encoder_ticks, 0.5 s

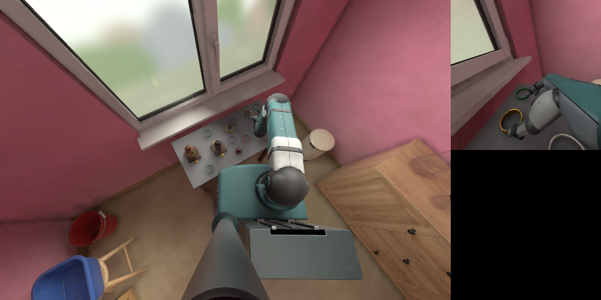R joints 6 95 80 -58 67, 669 -31 56, 66 48 -57, 59 -81 0, 50, tips 15 3 125, 15 92 125, 6 44 74. Torso joints 818. Camera -4 173 1023, 36 0 -93, 1 -100 0
2121,3132,2959,1385,2815,50,15,3,125,15,92,125,6,44,74,818

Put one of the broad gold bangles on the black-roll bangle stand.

2095,3210,2820,1443,2816,50,15,3,124,15,91,125,6,44,74,818
